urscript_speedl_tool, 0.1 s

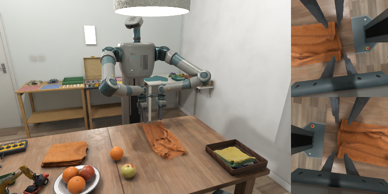R -7 655 1352, 10 99 -3, 30 -5 -95, 37. L 123 655 1399, -6 100 -8, -30 5 95, 36. Base. Camera 712, 0 32 95, 100 0 0

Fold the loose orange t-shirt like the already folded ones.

speedl(in_tool([-0.001, -0.007, 0.089, 0.00, 0.00, 0.00]), a=5) # right
rq_move(181) # right
speedl(in_tool([-0.002, 0.005, 0.078, 0.00, 0.00, 0.00]), a=5) # left
rq_move(184) # left
set_base([0.000, 0.000, 0.00])
